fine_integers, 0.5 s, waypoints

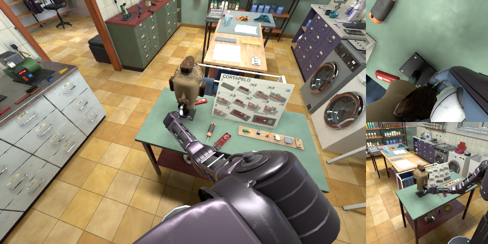R 579 -361 1033, 65 -76 -1, 3 4 -100, 44, tips 13 11 104, 21 71 105, 4 64 104, -9 36 47, -18 35 43. Base. Head -35 53. Camera 108 -39 1651, 50 -35 -80, -57 -82 0
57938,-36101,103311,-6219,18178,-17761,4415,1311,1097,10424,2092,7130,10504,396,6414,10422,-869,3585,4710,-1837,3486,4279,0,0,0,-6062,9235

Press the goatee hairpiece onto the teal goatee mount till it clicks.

57731,-36080,103258,-6225,18167,-17812,2915,1691,4931,9133,1830,4779,10111,455,4870,9966,-802,3435,4759,-1777,3390,4370,16,16,-5,-6057,9232
